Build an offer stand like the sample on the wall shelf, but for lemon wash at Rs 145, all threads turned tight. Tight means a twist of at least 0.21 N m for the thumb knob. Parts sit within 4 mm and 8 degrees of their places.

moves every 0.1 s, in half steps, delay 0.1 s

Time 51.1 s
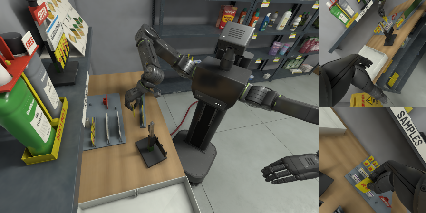C544 R481635383494599511408498460000t513533604i519545605m506545605r492535547l482535543e490572459 L602615302500600499600500497080t513510603i518411604m503410605r489410602l476412586e677598344

R636520457507492500500e583440401
R628526450507494500500e582456397
R608528440504494499500e574476396
R587530429e568494398
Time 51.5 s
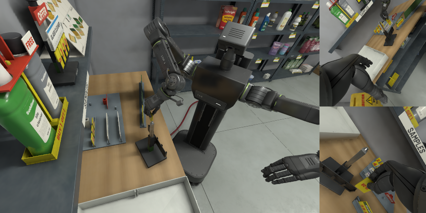C544 R503638375492599515410499456000t513533604i519545605m506545605r492535547l482535543e504563442 L603615302500600499600500497080t513510603i518411604m503410605r489410602l476412586e677598344

R561528421e556508405
R542526420e544518413
R529522420
R525522421
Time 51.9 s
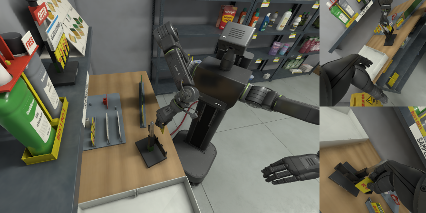C544 R514643362492598516411500455000t513533604i519545605m506545605r492535547l482535543e512565427 L603615301500600499600500497080t513510603i518411604m503410605r489410602l476412586e677598344

R521522426
R519520435
R513514455
R508508474
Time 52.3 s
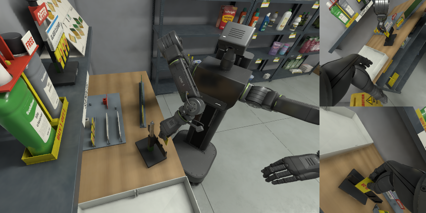C544 R517646349492598516411500455000t513533604i519545605m506545605r492535547l482535543e516571417 L603615301500600499600500497080t513510603i518411604m503410605r489410602l476412586e677598344

hold
hold
hold
Ri499494498m499494497r500501499
